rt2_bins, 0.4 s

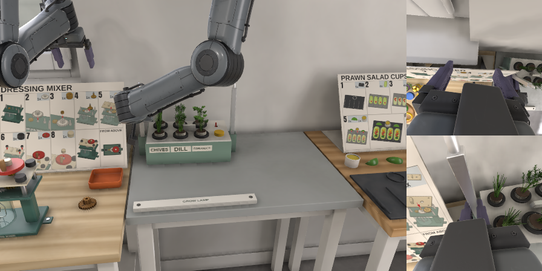R 316 57 152, 87 7 -49, 9 -100 0, 15. L 357 270 332, 34 0 -94, 0 -100 0, 94. Base. Camera -758 -154 617, 89 -1 -45, 0 -100 1

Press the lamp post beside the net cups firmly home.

0 128 128 117 128 128 128 255 128 128 128 128 128 128 0 128 128 128
